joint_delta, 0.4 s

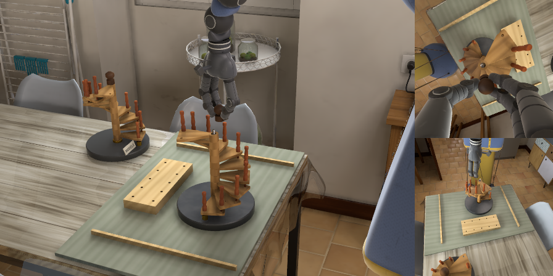R joints 130 22 -123 112 -62 28 -169, 691 -55 1075, 1 0 -100, 97 -25 1, 14, tips 0 -18 176, 15 19 177, -15 17 178. Torso joints 651. Base. Camera -166 1087 1735, 55 -69 -46, -79 -61 -3

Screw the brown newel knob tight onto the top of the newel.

R497498504505502498508486t500509497i500493498m500492498 B500500500
